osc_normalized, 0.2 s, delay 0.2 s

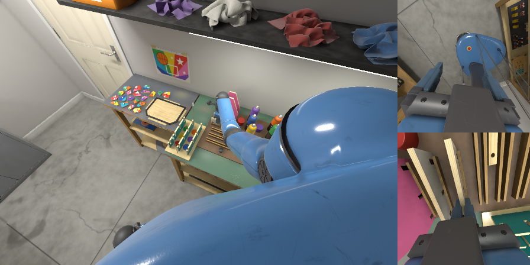R 568 -443 916, 0 0 -100, -61 79 0, 8. L 172 220 885, 0 0 -100, 5 -100 0, 94. Base. Head -28 58. Camera 91 -32 1741, 47 -25 -85, -47 -88 0

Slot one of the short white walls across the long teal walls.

[0.001, -0.001, 0.076, 0.000, 0.000, 0.000, 1.00, 0.000, 0.000, 0.000, 0.000, 0.000, 0.000, -1.00, 0.000, 0.000, 0.000, 0.000, 0.000]
